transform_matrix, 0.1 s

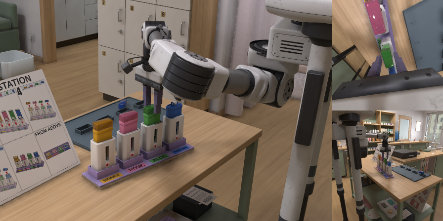R 566 41 171, 0 0 -100, 92 -39 0, 35. Base. Camera 18 1185 702, 37 -84 -39, -91 -42 5
matrix: 0.385 0.923 -0.002 0.566 0.923 -0.385 -0.003 0.041 -0.003 -0.001 -1.000 0.171; gripper: 0.035
base: 0.000 0.000 0.000

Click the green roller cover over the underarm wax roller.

matrix: 0.385 0.923 0.001 0.566 0.923 -0.385 -0.003 0.041 -0.002 0.002 -1.000 0.171; gripper: 0.039
